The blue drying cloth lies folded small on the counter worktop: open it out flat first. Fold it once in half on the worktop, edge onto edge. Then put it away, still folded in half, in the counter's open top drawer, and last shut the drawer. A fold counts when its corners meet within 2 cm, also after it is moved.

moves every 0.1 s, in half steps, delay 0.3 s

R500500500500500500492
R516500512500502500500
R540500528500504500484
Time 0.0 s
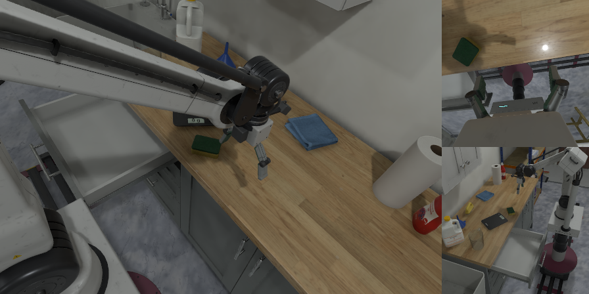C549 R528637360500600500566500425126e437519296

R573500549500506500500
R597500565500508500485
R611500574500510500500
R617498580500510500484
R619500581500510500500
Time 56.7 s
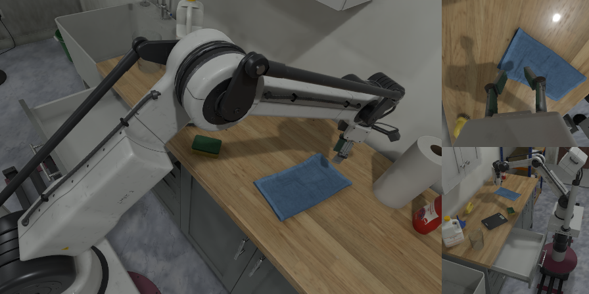C549 R610654384500600500460500409041e503556328

hold
hold
hold
hold
hold
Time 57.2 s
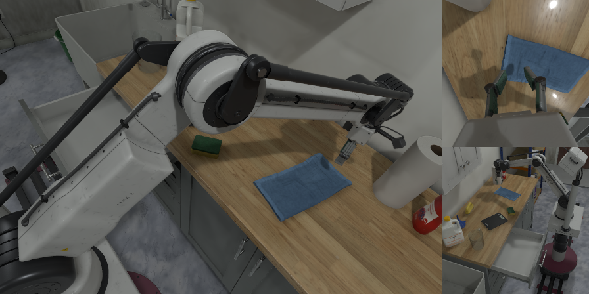C549 R612653382500600500441500419041e503555327

R505512502500508500500
R513526502500518500495
R520546503500528500500
R527558503500536500492
R530564504500540500500
R530566504500542500500
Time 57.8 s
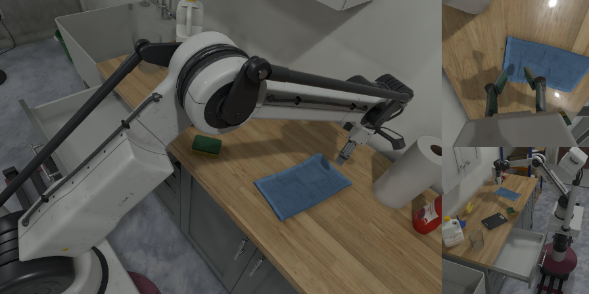C549 R613654382500600500437500422041e504556327

R527560503500538500500
R520552503500530500500
R513544502
R507540501500510500500
R504538500
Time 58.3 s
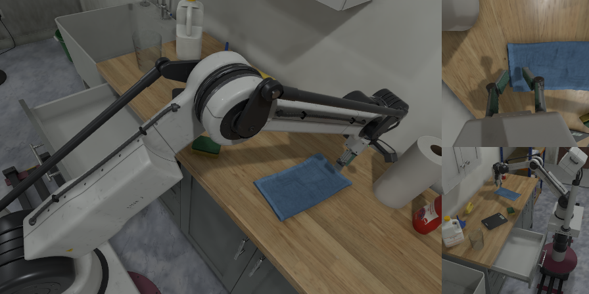C549 R618665383500600500420500440033e510565330

R502536499
R500526500
R500516500
hold
hold
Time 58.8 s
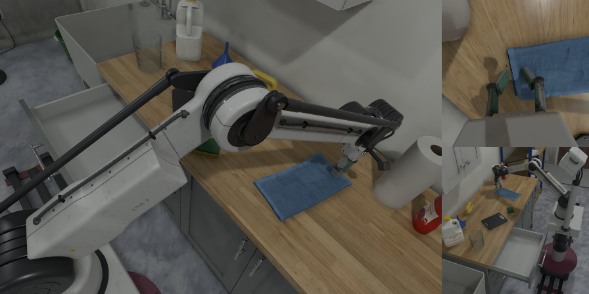C549 R620674383500600500415500447033e513570331

hold
hold
R500500500502500499475
hold
hold
hold
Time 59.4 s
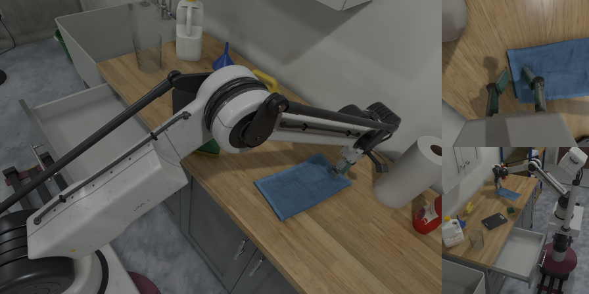C549 R620675383500600500415499447033e513570331

hold
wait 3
R503486496
R504472491
R508468482
R513476474
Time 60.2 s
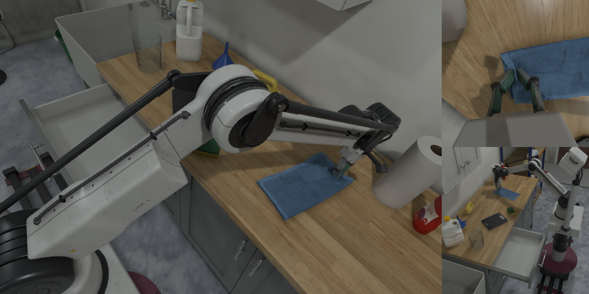C549 R620675383500600500415500447007e513570331

R513498474
R511516478
R507520487
R503514494
hold
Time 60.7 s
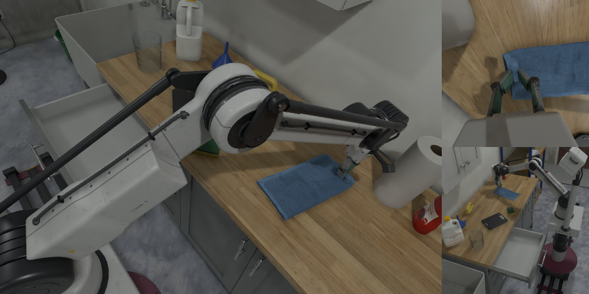C549 R622672379500600501415500447007e513568329

hold
hold
R500500500498500501518
R500498500500500500534
R500496500
R498490501
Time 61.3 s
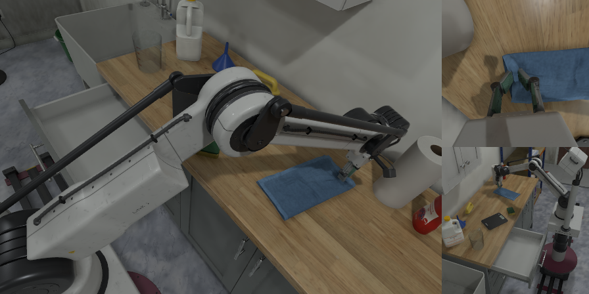C549 R622674378500600500415500447007e514569328

R494468506
R487446514500502500500
R473438531500506500500
R461444542499510498500
R466462537
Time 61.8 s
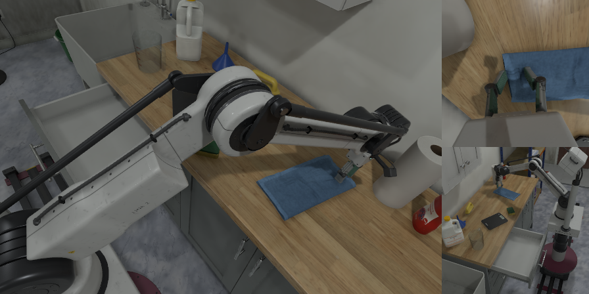C549 R622672378500600500415500447041e513568328

R478480523500506500500
hold
hold
hold
hold
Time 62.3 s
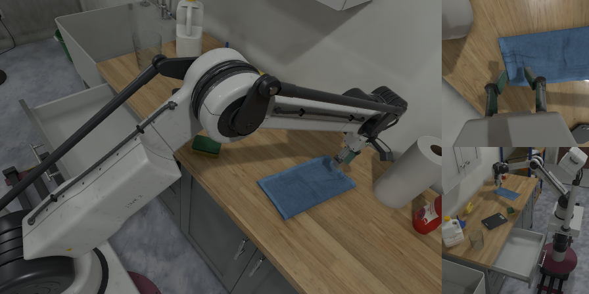C549 R616663384501600500413501451041e508562330

R472502486
R443502472
R410502456500502500500
R391502446
R381506440498502501500
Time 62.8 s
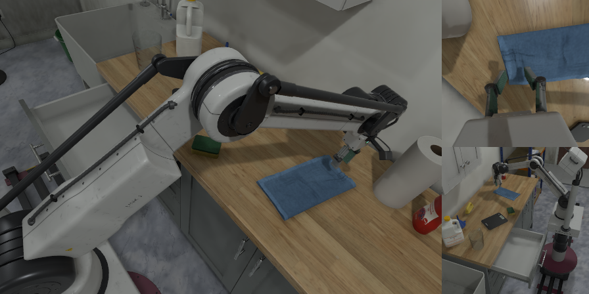C549 R615663383500600500412500452041e506560329

R374504437498502501500
R371506436
R371506436498502501500
R371510436
R377514437499502503500
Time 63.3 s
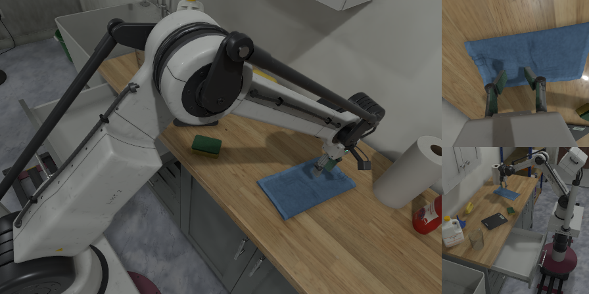C549 R596663374501600500412501453041e495547323

R391526446
R411536455
R440542469
R465542483
R485542493
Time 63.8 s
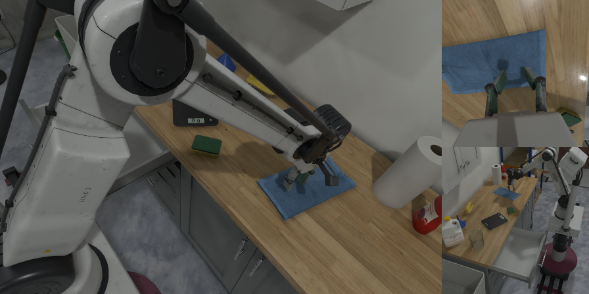C549 R572666361501600500411501454041e481535316

R495538498
R497528499
R500516500
hold
hold
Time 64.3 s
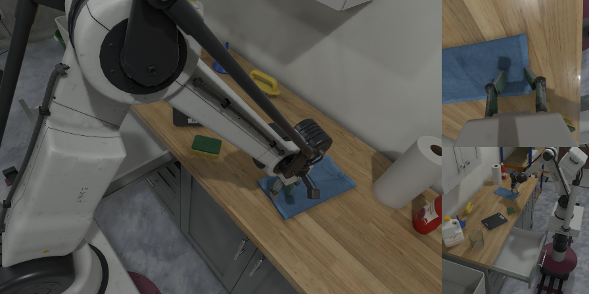C549 R564674357500600500411500454041e481535316

hold
R500502500500500500490
R500502500500500500490
R500502500500500500490
R500502500500500500490
R500502500500500500490
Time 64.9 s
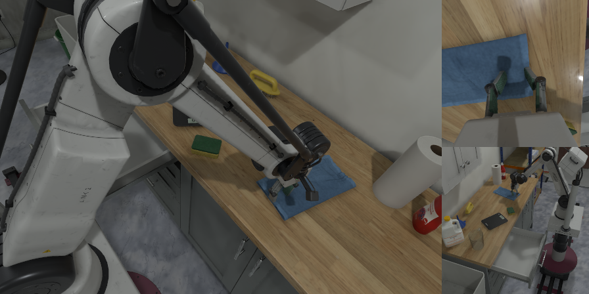C549 R564675357500600500411500454034e482535316

R500502500500500500490
R500502500500500500490
R500502500500500500493
hold
hold
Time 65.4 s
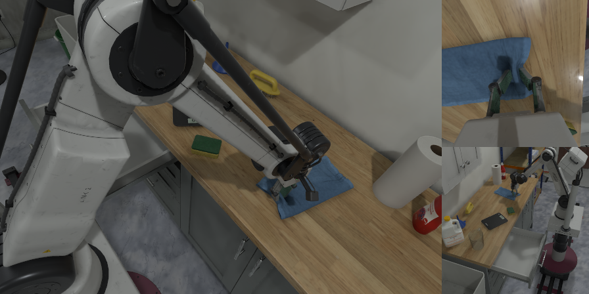C549 R564676357500600500411500454012e482535316

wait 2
R499472498500496500500
R498440496500492500500
R496400493500488500500
R495376491500484500500
R493362488500484500500
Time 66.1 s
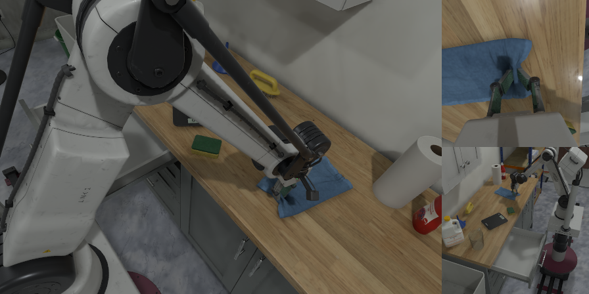C549 R564674357500600500412500453010e481535316

R490356482502482499500
R487356475502480499500
R483356468501476497500
R479360461499472498500
R475362454500470500500
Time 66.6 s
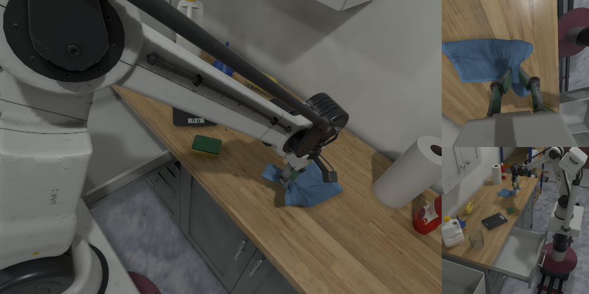C549 R563650355500600500417500444010e468527309

R472364449500468500500
R469366444500466500500
R468366442500466500500
R467370440500468500500
R469380444500470500500
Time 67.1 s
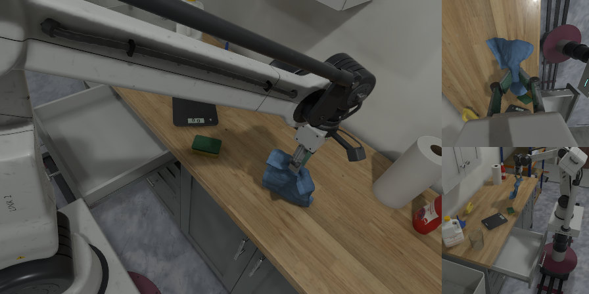C549 R559620346500600500430500428010e447520298

R473396451498474501500
R481428465498482501500
R490460482
hold
R499494498500498500500
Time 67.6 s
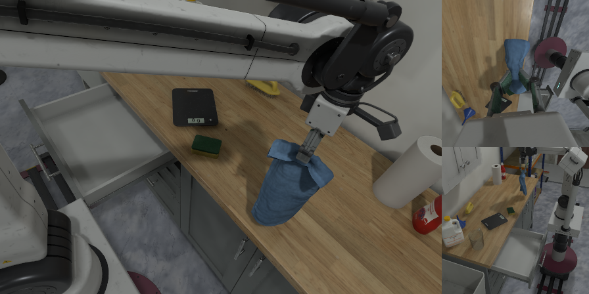C549 R553598336500600500445500417010e435519292

hold
hold
hold
hold
hold
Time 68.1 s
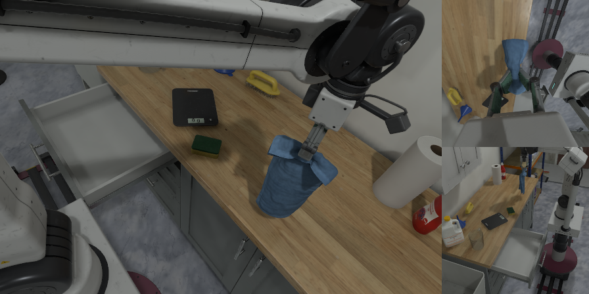C549 R553596335500600500447500416010e433518292

hold
hold
hold
hold
hold
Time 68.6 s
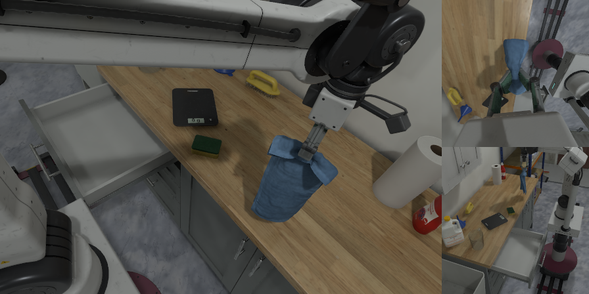C549 R553596335500600500447500415010e433518292

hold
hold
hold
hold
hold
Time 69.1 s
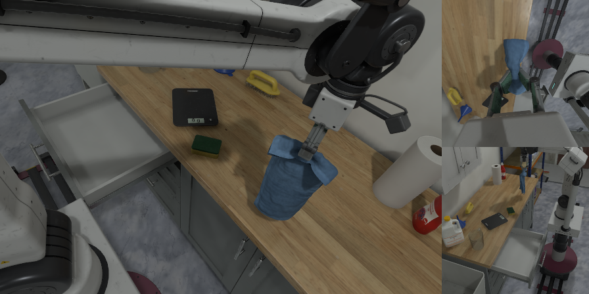C549 R553596335500600500447500415010e433518292

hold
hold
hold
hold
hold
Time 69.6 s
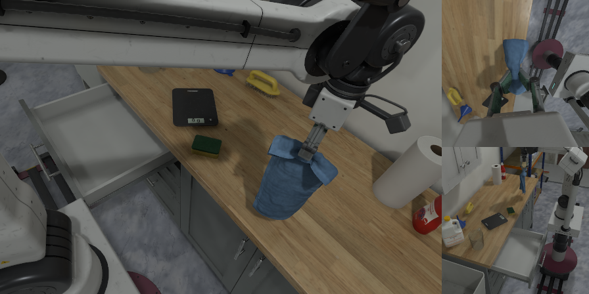C549 R553596335500600500447500415010e433518292

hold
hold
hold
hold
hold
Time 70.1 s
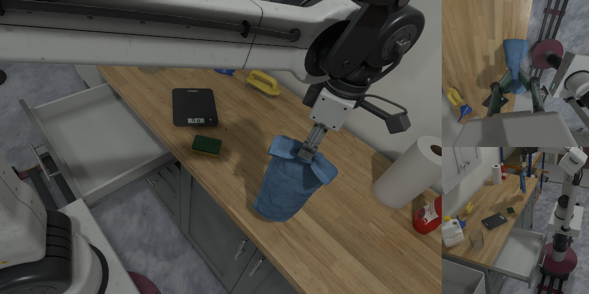C549 R553596335500600500447500415010e433518292

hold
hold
B500500503
B500499509
B500497517
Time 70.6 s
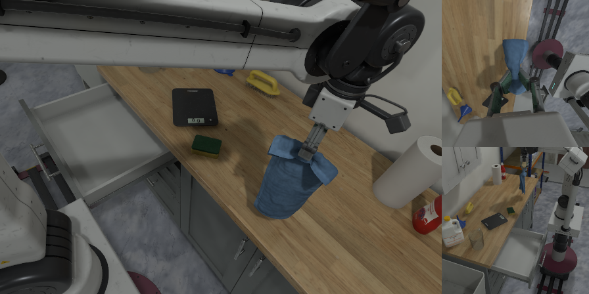C549 R553596335500600500447500415010e433518292

B500496526
B500495534
B500494542
B499492550
B499491557
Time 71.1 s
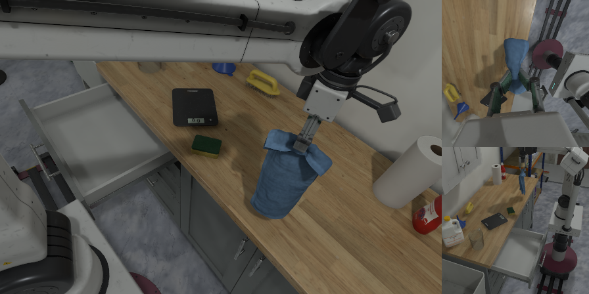C549 R550596343500600500453500412010e434518291

R499500498 B499490563
B498489568
B497488573
B496487577
B495487581
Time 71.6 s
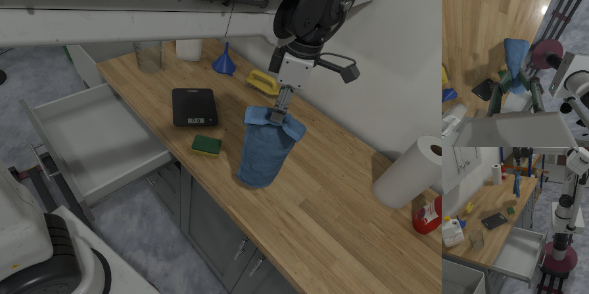C549 R538596365500600500472500404009e435518290

B495487583
B494487585
B492487586
B491487586
B491487585
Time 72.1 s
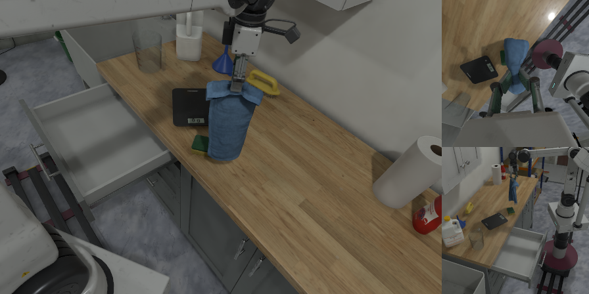C549 R516596386500600500499500400009e437518287

B491489583
B490490581
B490491578
B490492573
B491494568
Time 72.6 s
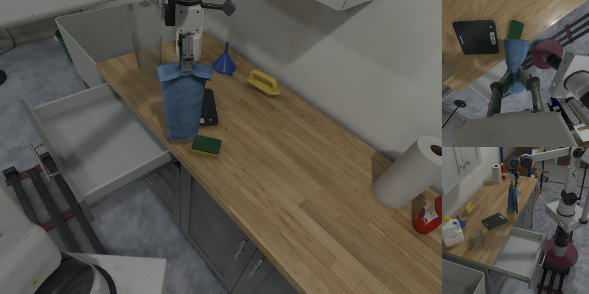C549 R483596400500600500529500404009e438518282

B492495562
B492495556
B493496549
B494497542
B495498534
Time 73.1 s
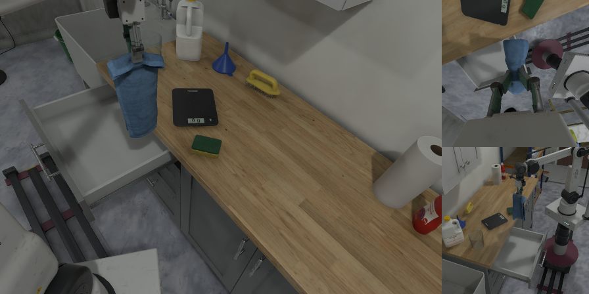C549 R450596403500600500554500416009e439518277

B496499526
B498499518
B499499509
hold
hold
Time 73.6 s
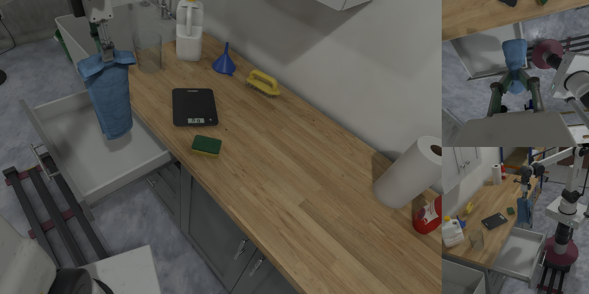C549 R436596401500600500563500423009e439518275

hold
hold
hold
hold
hold
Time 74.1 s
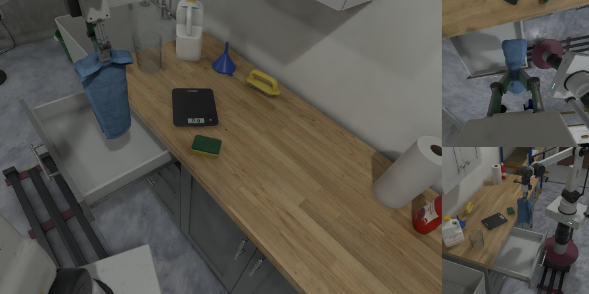C549 R436596401500600500564500423009e440518274

hold
hold
hold
hold
hold
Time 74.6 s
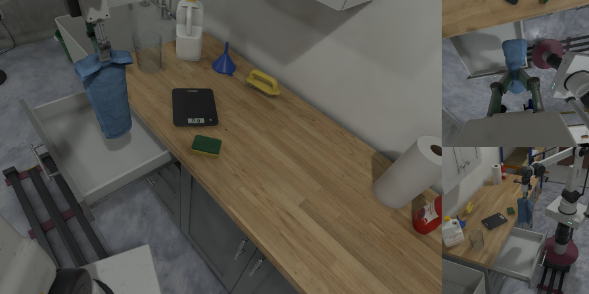C549 R435596401500600500564500423009e440518274

hold
R479514520
R460528543500498500500
R434544571
R420554587
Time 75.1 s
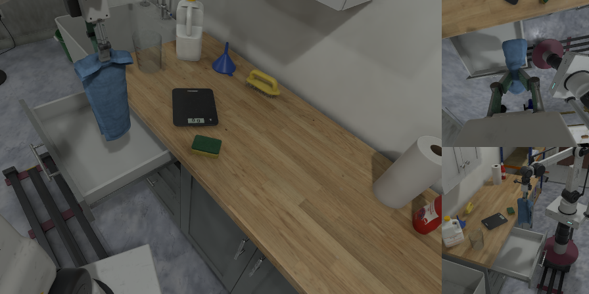C549 R435596401500600500564500423009e440518274

R410558595500498500500
R409562600500496500500
R407564601
R408564603
R408564603
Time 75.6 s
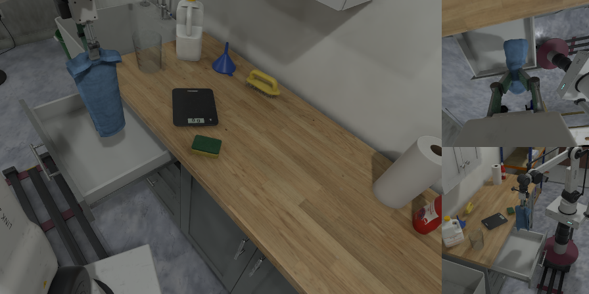C549 R422605415500600500564499423009e438520288

R408564603
R408564603
R411564604
R411564604
R412564605
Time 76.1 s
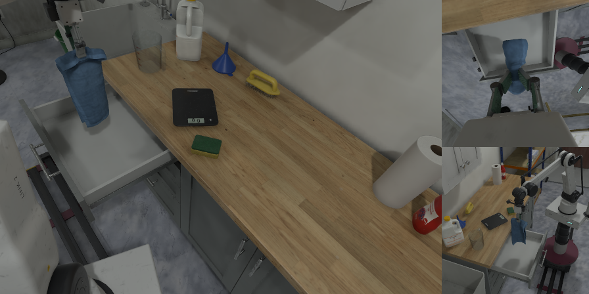C549 R404617435501600499565499424009e431527311

R412564605
R413564603
R418560595
R427552583
R450536559
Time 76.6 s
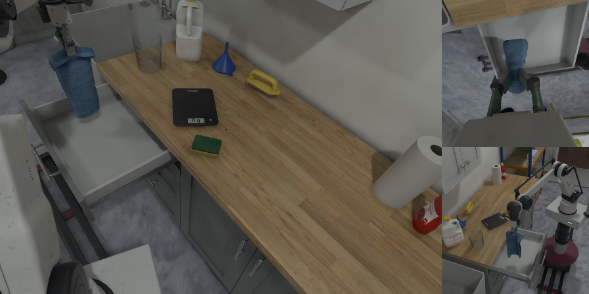C549 R387630455500600499565499424009e422540333

hold
hold
hold
hold
hold
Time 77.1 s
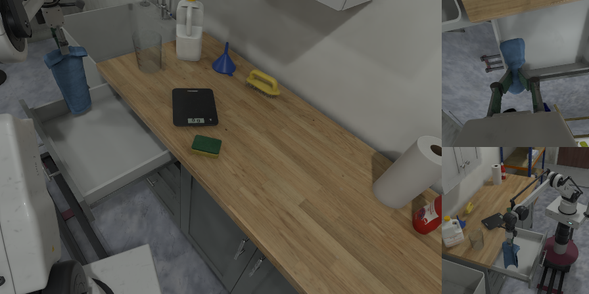C549 R375638468500600499565499424009e414555348

hold
hold
hold
hold
hold
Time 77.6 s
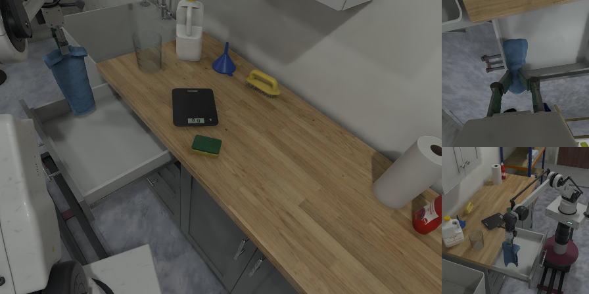C549 R375638468500600500565500424009e414555348

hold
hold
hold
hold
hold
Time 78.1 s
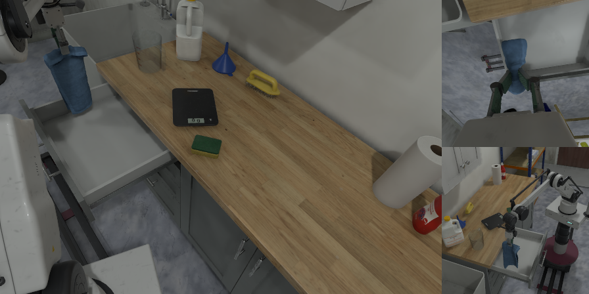C549 R375638468500600500565500424009e414555348

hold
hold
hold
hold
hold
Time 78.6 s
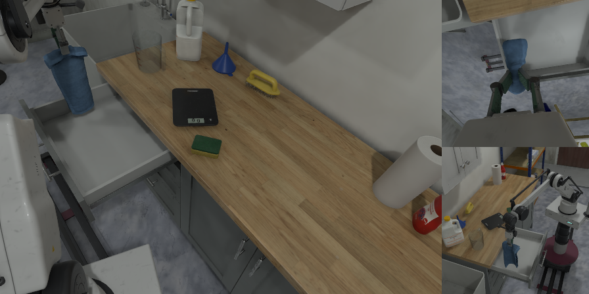C549 R375638468500600500565500424009e414555348

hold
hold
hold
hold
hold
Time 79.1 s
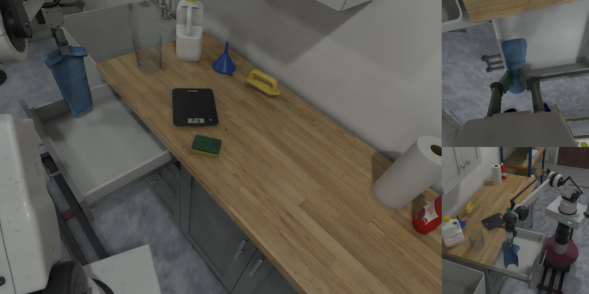C549 R375638468500600500565500424009e414555348

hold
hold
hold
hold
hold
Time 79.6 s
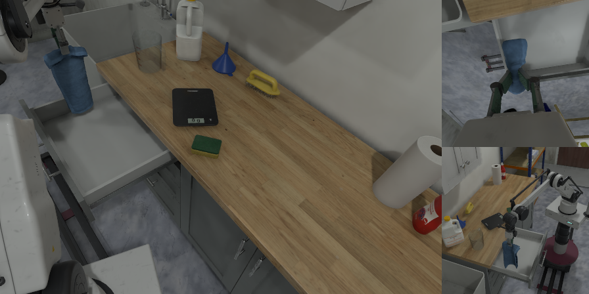C549 R375638468500600500565500424009e414555348

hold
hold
R501504497
R514522483
R527544467
